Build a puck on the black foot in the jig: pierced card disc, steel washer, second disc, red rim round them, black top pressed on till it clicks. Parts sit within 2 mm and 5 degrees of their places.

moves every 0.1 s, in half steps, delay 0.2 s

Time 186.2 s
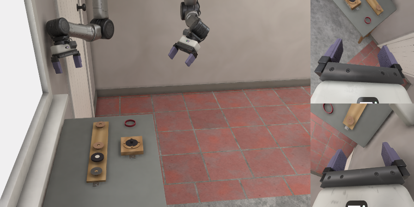C531 R403658589519594473437490423094e428640672 L522665627444564447428494569094e543635732

hold
B500500502
B501500507
B503500514
B504500521
B505500528
B506500535
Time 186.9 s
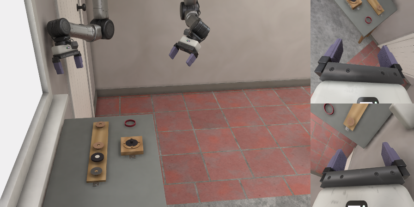C531 R406659587520594473440490421094e429640669 L524665627446564446426494567094e542635734

B508499541
B509499548
B511499554
B512498559
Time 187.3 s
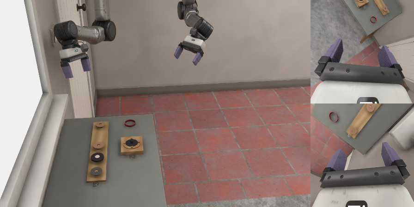C531 R419659576522594476448490415094e434640660 L532665629452564440419494559094e538635737

B514497564
B515497569
B516496573
B516494577
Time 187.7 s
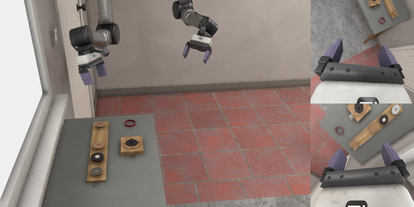C531 R446658559527594481466490406094e442640645 L546665634465564432409494541094e531635741

B517492580
B518492583
B518491585
B517488587
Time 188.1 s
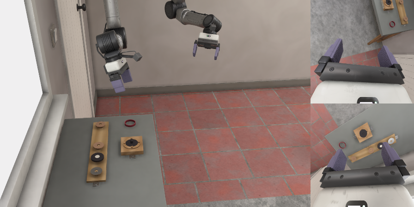C531 R478659546530594488489490401094e455640629 L559665642481564425402493519094e519635742

B517487588
B517486588
B516485588
B514484587
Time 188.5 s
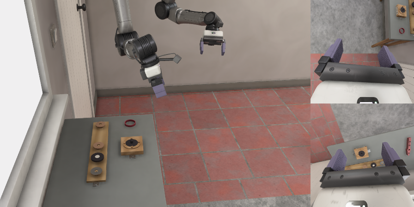C531 R510659540532594495511490401094e471640614 L567665652498564423400493497094e505635740

B513484585
B512484584
B510484581
B508484578
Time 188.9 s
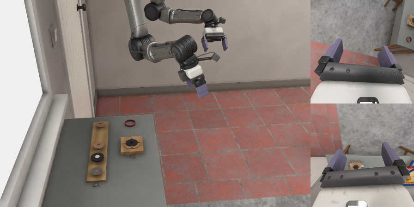C531 R545659542533594503536491407094e488640604 L573665664518564425404493472094e489635734

B507485574
B506486570
B505487565
B503488561
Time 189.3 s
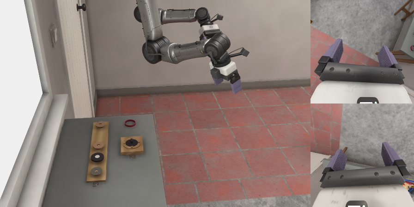C531 R573659551531594510556490417094e503640599 L572665676534564431413494451094e476635726

B502489555
B502490550
B502492543
B501493537
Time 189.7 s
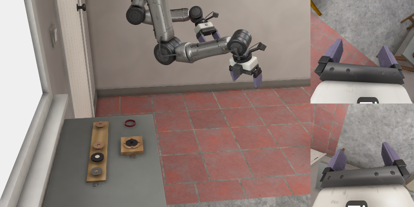C531 R591659562529594515569491428094e514640597 L569665685545564438423493437094e466635718

B500495530
B500496523
B500497516
B500498509
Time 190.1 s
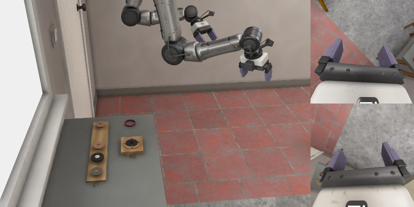C531 R601659570527594518576490436094e519640597 L566665691551564443430494429094e460635713

hold
hold
R491502502500496500463
R477506501500490500500
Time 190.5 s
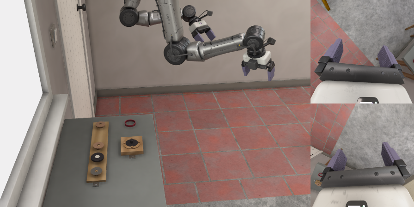C531 R603658572527594519577490437094e520640597 L565665692553564444431494428094e459635712

R456512503500478502500
R442516506499470504500
R427520507501464504500
R423522508502462502500
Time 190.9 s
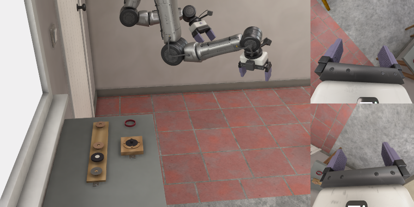C531 R596660573524595522584491446089e513641595 L565665692553564444431494428094e459635712

R419522508501460504500
R419522506501460504500
R419522506501460504500
R419524506501460504500e418486452
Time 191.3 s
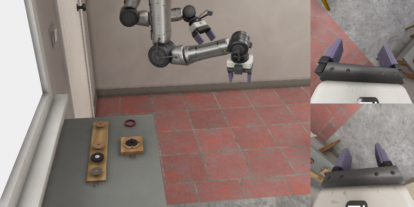C531 R580665575515595527596493471057e498641591 L565665692553564444431494428094e459635712

R419522506501460504500e413476427
R418522503501460504500e414468415
R418522503501460504500e422466433
R419522506502460502500e431468457
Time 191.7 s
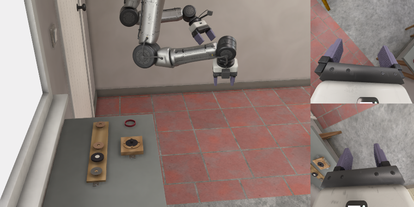C531 R563669576503595530600496500057e481637578 L565665692553564444431494428094e459635712

R421522506502462502500e437468471
R420522504501462504500
R420520502501460504500
R420520502501460504500
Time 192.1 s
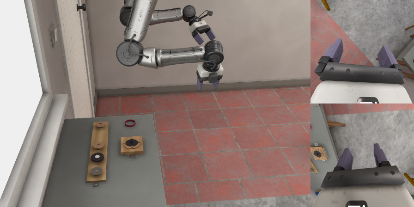C531 R546674577493595530596498528057e467630570 L565665692553564444431494428094e459635712

R418522501501460504500
R420522502499460504500
R422522502500460502500
R422520502502460502500
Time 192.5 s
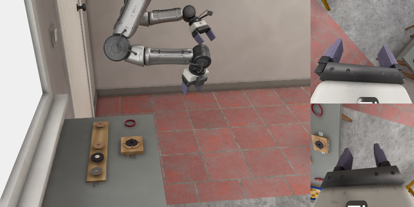C531 R529678577481594527583501555057e456621564 L565665692553564444431494428094e459635712

R420520500501460504500
R421520498499460504500
R422522500499462504500
R422522500501462504500
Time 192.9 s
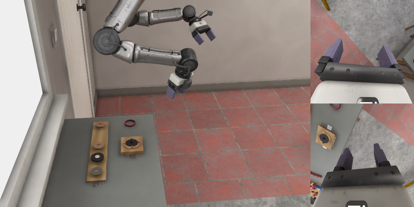C531 R510683578471594519561503579057e448612559 L565665692553564444431494428094e459635712

R422522500501460504500
R423520498501460504500
R422520500501460504500
R424520501499460504500
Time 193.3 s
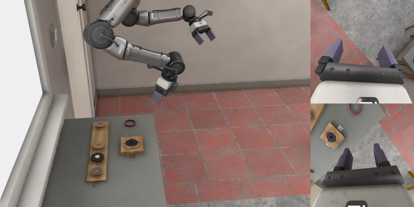C531 R494688578464593510536504593057e443604554 L565665692553564444431494428094e459635712

R424520501499460504500
R425520499502462502500
R425522499502462502500
R425522499499460504500
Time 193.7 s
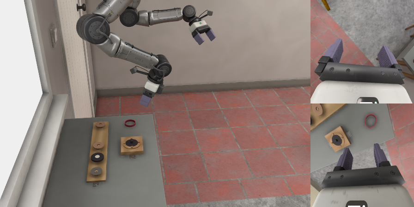C531 R480692578461592500511504599057e440598550 L565665692553564444431494428094e459635712

R427520499499460504500
R429520499501460504500
R427520499501460504500
R427520499501462504500
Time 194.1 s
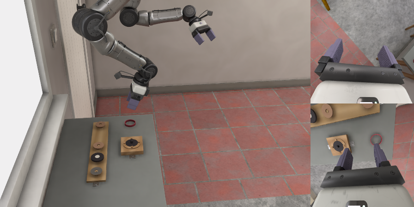C531 R464696577460591489482504598057e438594549 L565665692553564444431494428094e459635712

R429520499501462504500
R429522499500460502500
R430522502500460502500e496502507
R428522503501460504500e511512494
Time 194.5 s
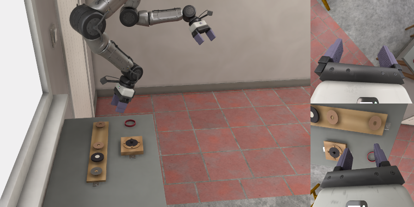C531 R449701577462590479454502589057e437593550 L565665692553564444431494428094e459635712

R433528500501462504500e527526487
R437536499500464502500e523530499
R451542500500472502500
R469546504502482502500
